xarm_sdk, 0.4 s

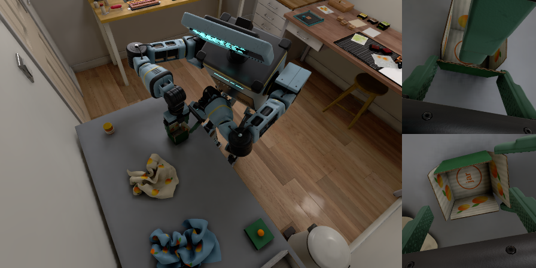R 453 -89 105, 1 0 -100, -97 25 -1, 98. L 394 -79 57, 72 -19 -67, -26 -97 0, 76. Base. Camera 861 331 930, -45 -31 -84, -62 79 5
right.set_servo_cartesian([452.9, -88.7, 104.9, -179.6, 0.3, -104.2])
right.set_gripper_position(758)
left.set_servo_cartesian([394.2, -79.5, 56.6, 180.0, -48.0, -15.2])
left.set_gripper_position(590)
base.move(0.0, 0.0, 0.0)

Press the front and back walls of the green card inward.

right.set_servo_cartesian([451.1, -89.7, 104.5, -179.7, 0.3, -104.2])
right.set_gripper_position(850)
left.set_servo_cartesian([394.5, -79.3, 56.0, 180.2, -47.9, -15.3])
left.set_gripper_position(569)
base.move(0.0, 0.1, 0.0)
